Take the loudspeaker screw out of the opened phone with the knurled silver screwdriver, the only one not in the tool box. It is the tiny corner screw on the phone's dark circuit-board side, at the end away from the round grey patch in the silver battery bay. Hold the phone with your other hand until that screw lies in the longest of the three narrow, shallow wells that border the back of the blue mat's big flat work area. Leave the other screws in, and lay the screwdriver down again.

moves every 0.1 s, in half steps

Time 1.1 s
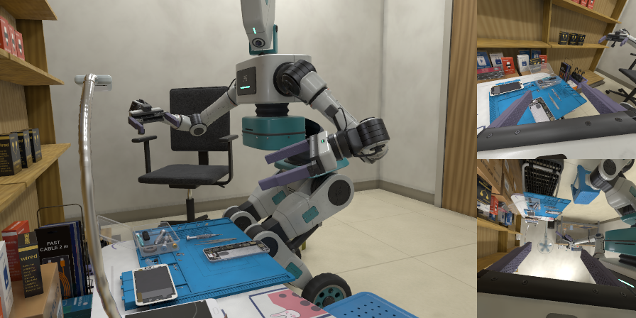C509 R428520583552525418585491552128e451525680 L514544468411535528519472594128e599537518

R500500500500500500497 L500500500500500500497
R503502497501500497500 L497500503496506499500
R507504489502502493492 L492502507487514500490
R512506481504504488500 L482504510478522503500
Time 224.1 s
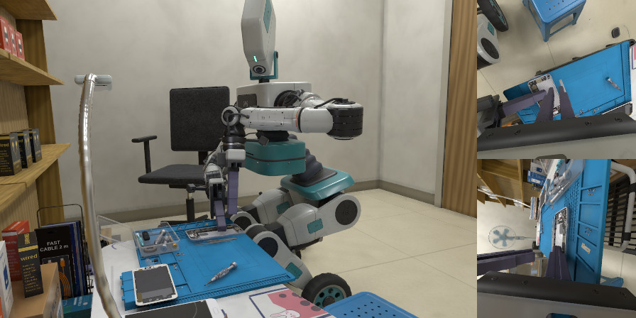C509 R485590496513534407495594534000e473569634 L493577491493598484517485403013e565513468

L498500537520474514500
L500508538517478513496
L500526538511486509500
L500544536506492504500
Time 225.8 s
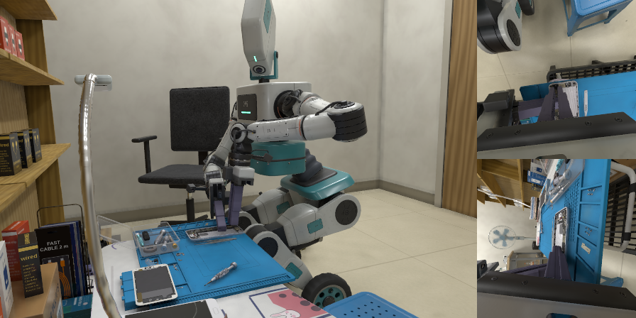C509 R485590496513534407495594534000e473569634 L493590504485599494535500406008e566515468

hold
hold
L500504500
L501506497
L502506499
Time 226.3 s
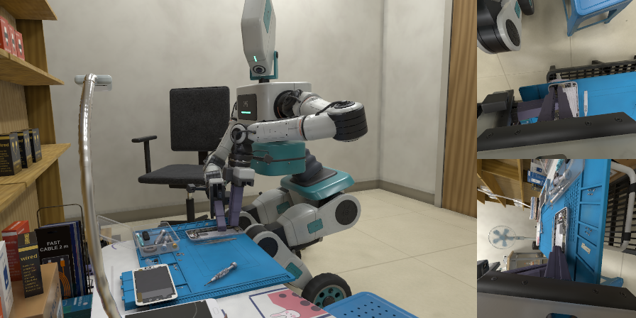C509 R485590496513534407495594534000e473569634 L493590504485599494535500406008e566514468

L502504499
L500504500
L500504500
hold
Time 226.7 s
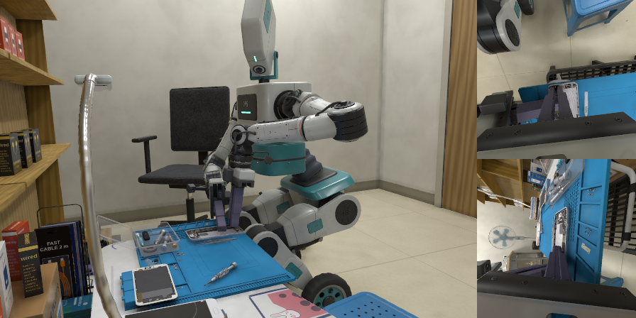C509 R485590496513534407495594534000e473569634 L493591504485599494535500406008e566515468

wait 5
L500502500
hold
L500502500
hold
L500502500
hold
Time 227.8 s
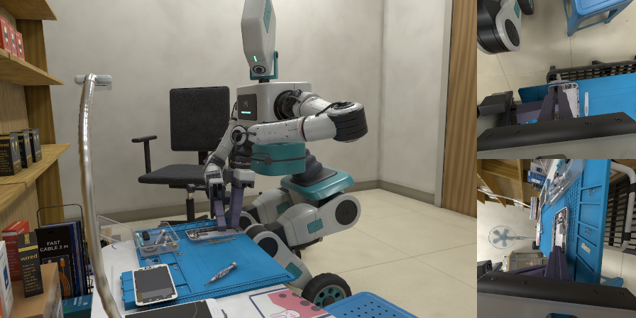C509 R485590496513534407495594534000e473569634 L493592504485599494535500406008e566515468

hold
hold
hold
L500502500
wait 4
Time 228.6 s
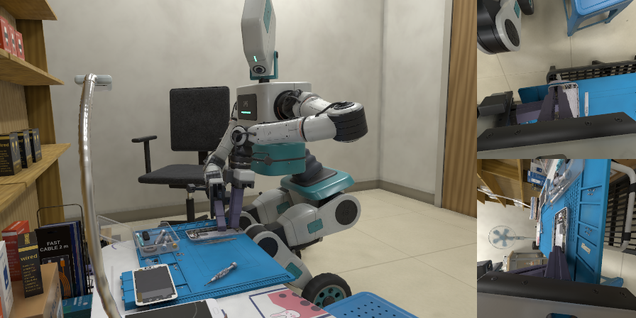C509 R485590496513534407495594534000e473569634 L493592504485599494535500406008e566515468

hold
hold
hold
L500502500502500499497
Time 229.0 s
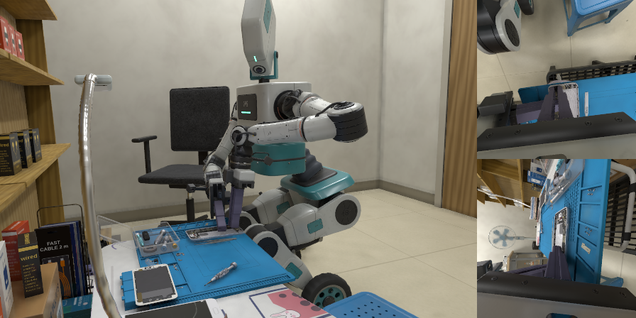C509 R485590496513534407495594534000e473569634 L493592504485599495535500406008e566515468

hold
hold
hold
L500502500
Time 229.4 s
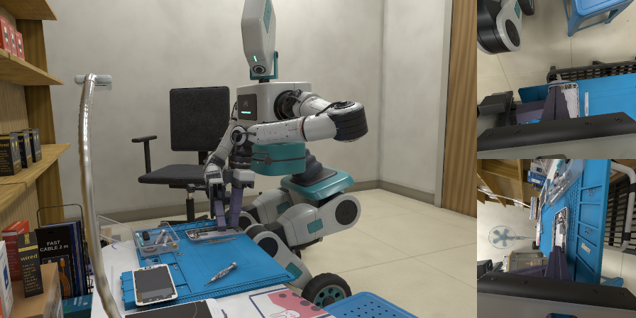C509 R485590496513534407495594534000e473569634 L493592504485599495535501406001e566515468

hold
hold
hold
hold
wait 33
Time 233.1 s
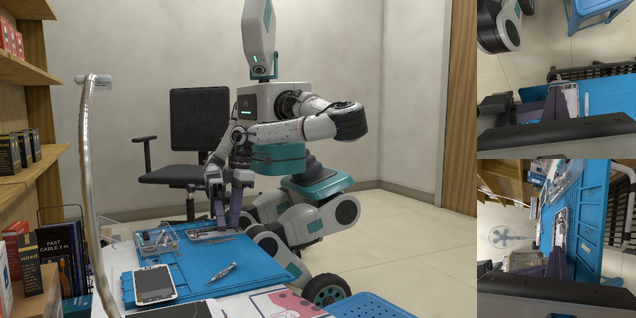C509 R485590496513534407495594534000e473569634 L493592504485599495535501406001e566515468

hold
hold
hold
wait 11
L499498498
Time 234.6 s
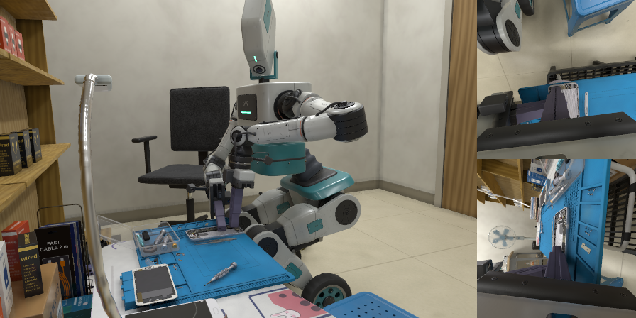C509 R485590496513534407495594534000e473569634 L493592504485599495535501406001e566515468

L499496498
L499490498
L500486500
L498482501
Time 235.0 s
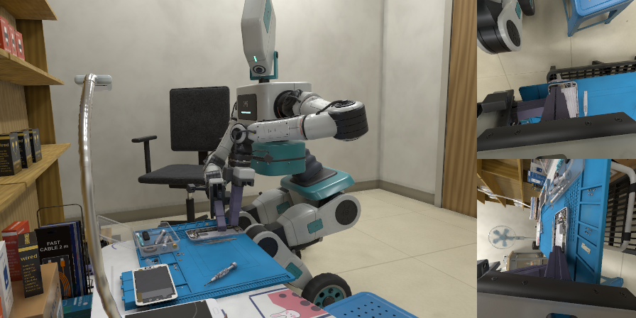C509 R485590496513534407495594534000e473569634 L493590504485599495535501406001e567514468

L497482499
L497486499
L497490499
L500496500
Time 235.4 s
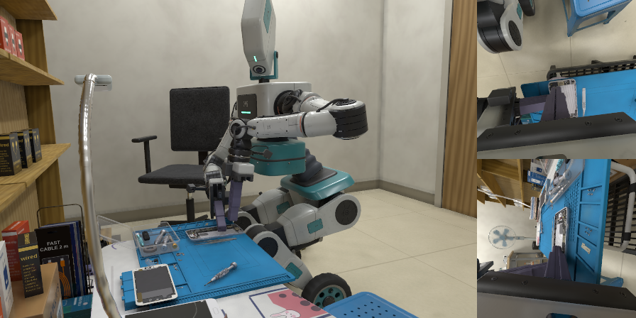C509 R485590496513534407495594534000e473569634 L493586504485599495535501406001e567513468

hold
hold
hold
L495486485
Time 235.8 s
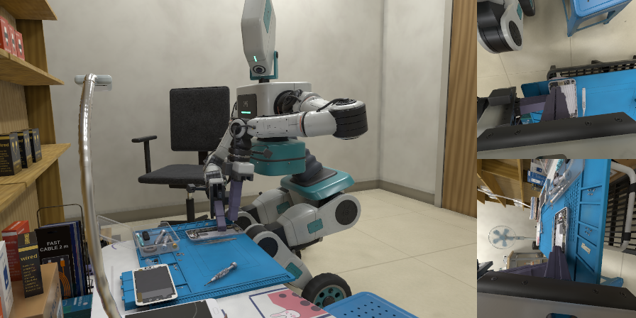C509 R485590496513534407495594534000e473569634 L493586503486599495535501406001e567513468

L488474466
L480476448
L472484431499500503500
L464494415498500505500
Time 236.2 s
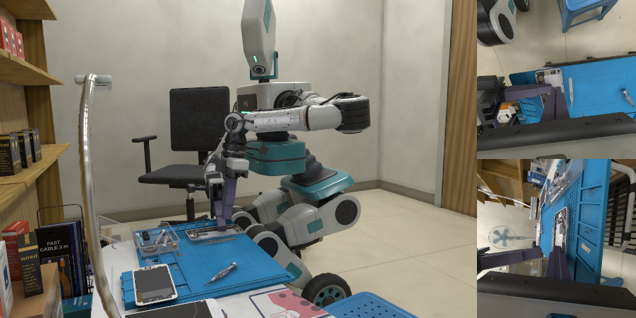C509 R485590496513534407495594534000e473569634 L488581490484599495535501406001e569510468

L459500404498500505500
L458504402498500505500
L458506402498500505500
L457506400498500505500
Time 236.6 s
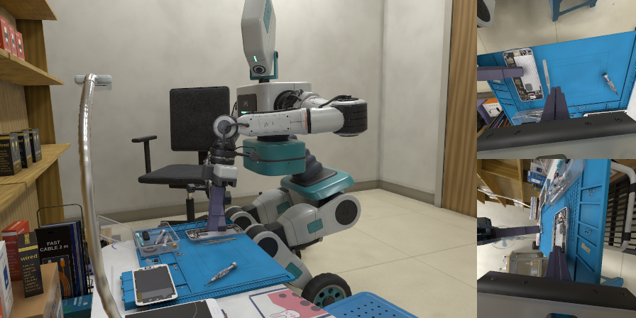C509 R485590496513534407495594534000e473569634 L479582469481598494535501406001e567512468

L457504400498500505500
L458504402496500506500
L456506403
L458506402497500503500
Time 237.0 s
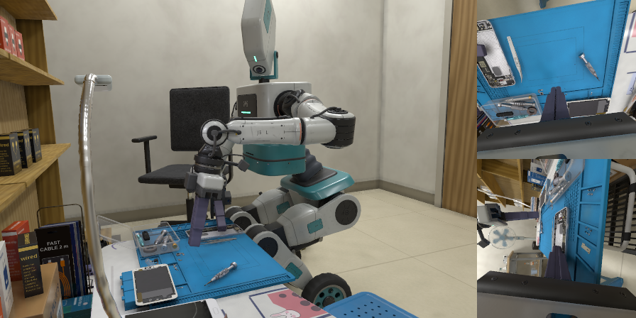C509 R485590496513534407495594534000e473569634 L469583447478597493534501406001e559519467

L460508408496498506500e454522501
L466512427
L475520445
L482526460
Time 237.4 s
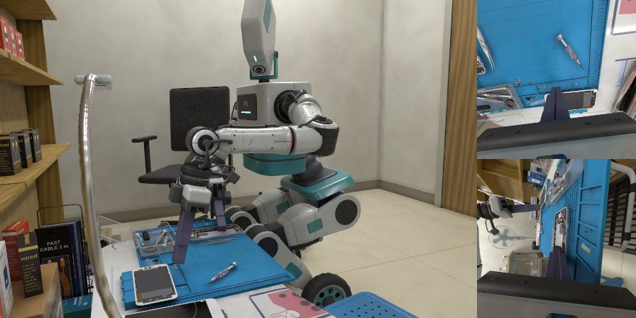C509 R485590496513534407495594534000e473569634 L463587433476597492535501406001e549523468

L486526471498500501500
L493516486
hold
hold
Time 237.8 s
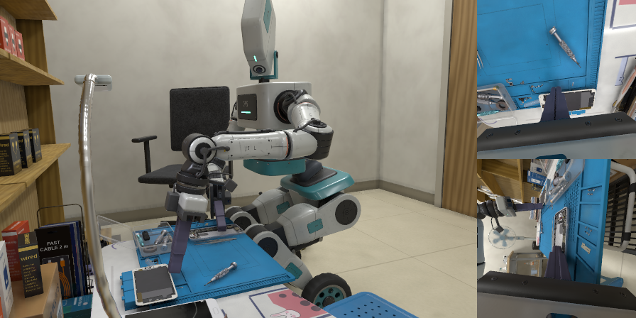C509 R485590496513534407495594534000e473569634 L462589430476597492535501406001e546525469

L501508496
L500514494
L501516496
L499514498
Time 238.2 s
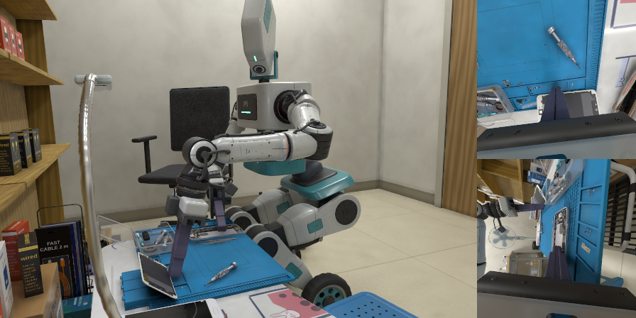C509 R485590496513534407495594534000e473569634 L462591429476597491535500406001e545526469

L499512498
L497512499
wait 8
L498510501
L498508501
L498506501
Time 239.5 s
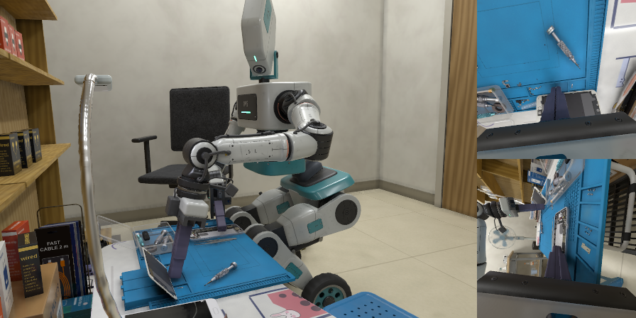C509 R485590496513534407495594534000e473569634 L462592429476597491535500406001e545526469

hold
L497504499
hold
L497502499
hold
hold
L497500499
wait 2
L498498501
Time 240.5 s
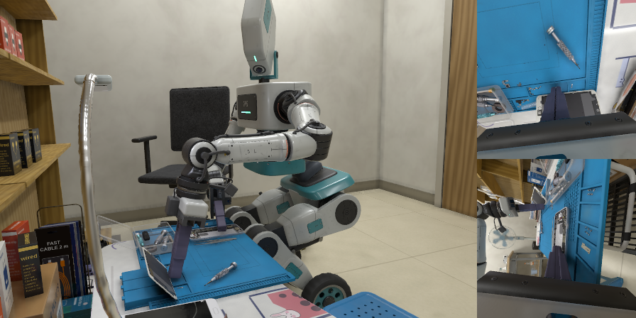C509 R485590496513534407495594534000e473569634 L462591429476597492535500406001e545526469

hold
hold
hold
L498500501
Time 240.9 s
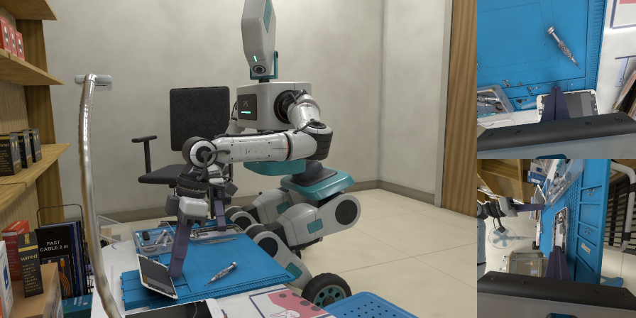C509 R485590496513534407495594534000e473569634 L462591429476597491535500406001e545526469

hold
L497500499
L500500500
hold
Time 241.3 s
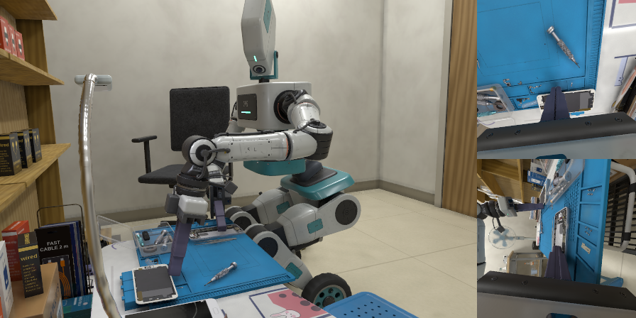C509 R485590496513534407495594534000e473569634 L462590429476597491535500406001e545526469

L500502500
hold
hold
L500500500
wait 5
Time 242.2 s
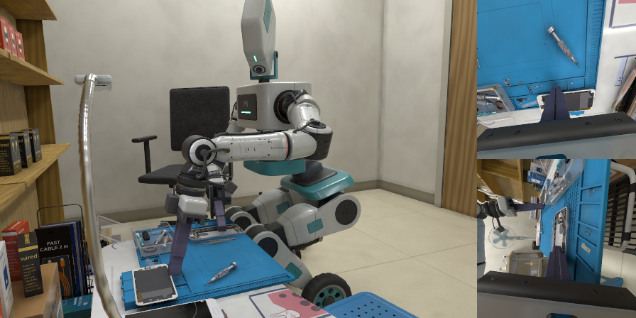C509 R485590496513534407495594534000e473569634 L462590429476597491535500406001e545526469

L504500501498500505500
L509500501497500510500
L511500502496500512500
L508502504497500510500
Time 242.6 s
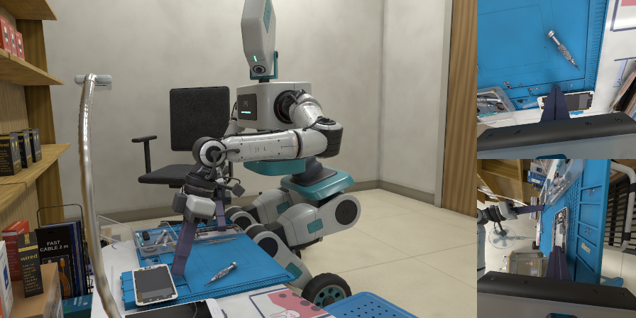C509 R485590496513534407495594534000e473569634 L464590429470595489535500406001e552524468

L503506501498500507500
L499508498
L497508499
L498508501
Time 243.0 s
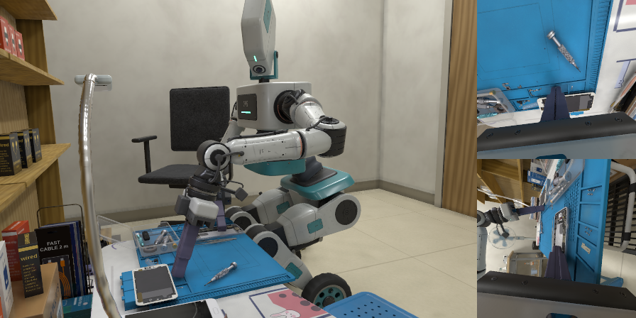C509 R485590496513534407495594534000e473569634 L463592430467594488535500406001e554524468

L497508499
L499506498
hold
L500502500
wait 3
L500504500
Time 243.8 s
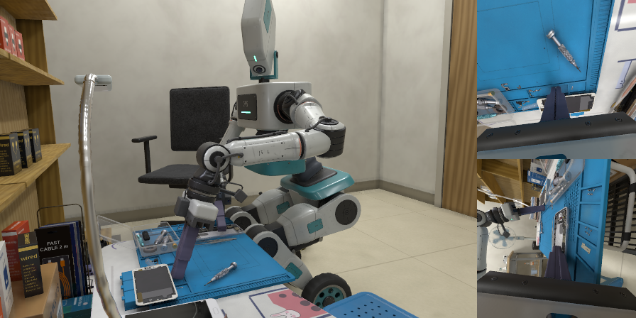C509 R485590496513534407495594534000e473569634 L463592429467594488535500406001e553524468

hold
hold
L500506500502500499511
hold
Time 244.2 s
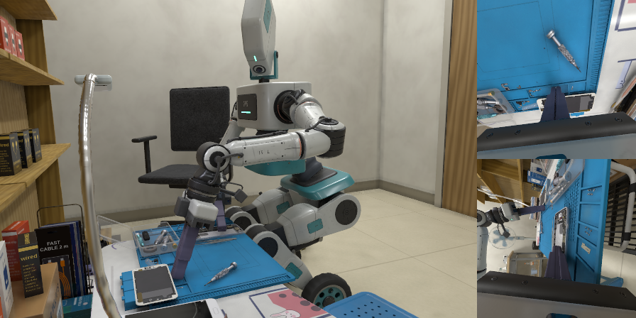C509 R485590496513534407495594534000e473569634 L463592429467594489535501406001e553524468

hold
hold
hold
hold
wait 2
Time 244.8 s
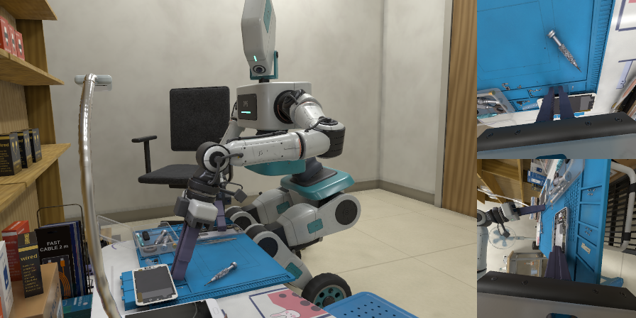C509 R485590496513534407495594534000e473569634 L463592429467594489535501406012e553524468

hold
hold
L502500499
L504496501
L504488501
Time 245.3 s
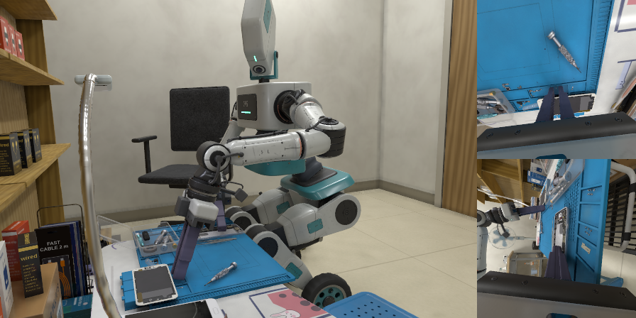C509 R485590496513534407495594534000e473569634 L464592430468594489535501406012e554524468

L507480502
L508474504
L508472504
L507476502
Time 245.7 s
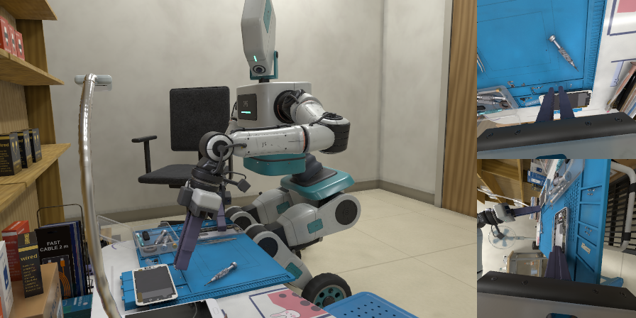C509 R485590496513534407495594534000e473569634 L465586430468594489535501406012e556522468

L507482502
hold
hold
hold
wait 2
